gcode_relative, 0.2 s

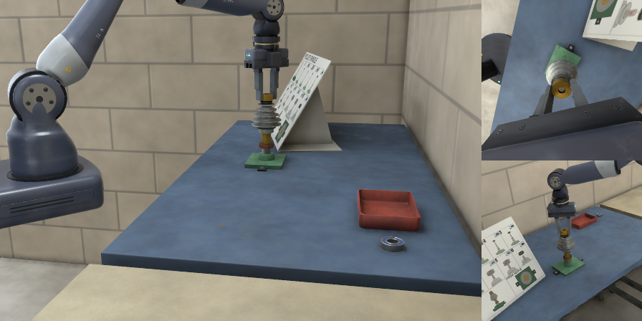R 621 -76 187, 0 0 -100, 100 -1 0, 34. Base. Camera -176 -1168 382, 53 81 -27, 84 -55 -1

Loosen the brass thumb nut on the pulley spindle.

G91 G1 X0.0 Y0.0 Z0.0 A-0.2 B0.1 C23.6 S0.1
